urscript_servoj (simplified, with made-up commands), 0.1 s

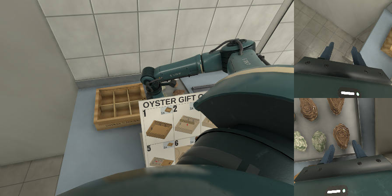R joints 70 66 -98 98 -112 84 155, 384 -425 46, -16 -31 -94, -90 44 0, 56. L joints 92 62 -103 125 -127 62 64, 483 219 205, 57 -10 -82, -16 -99 1, 56. Torso joints 497. Base. Head -42 46. Camera 89 -54 576, 52 -47 -72, -67 -74 0
right: servoj([1.2147, 1.1468, -1.7020, 1.7157, -1.9615, 1.4674, 2.6982])
right: rq_move(125)
left: servoj([1.6143, 1.0813, -1.7913, 2.1759, -2.2086, 1.0790, 1.1252])
left: rq_move(125)
set_torso([0.497])
set_base([0.000, 0.000, 0.0000])
set_head([-0.7340, 0.7979])

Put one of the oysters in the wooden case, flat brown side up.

right: servoj([1.1797, 1.1280, -1.7122, 1.6824, -1.9796, 1.4247, 2.7021])
